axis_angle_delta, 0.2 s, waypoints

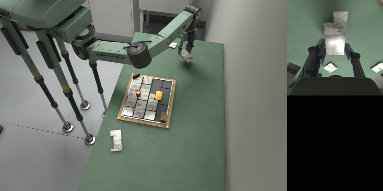R 695 288 86, -1 -3 -100, -60 -80 3, 49. Base. Camera 901 -680 942, -26 54 -80, 90 44 0

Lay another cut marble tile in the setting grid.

position: -1.4 -6.7 0.0; rotation: -0.09 0.11 -0.99 12.8; gripper: 4.1
base: 0.0 0.0 0.0
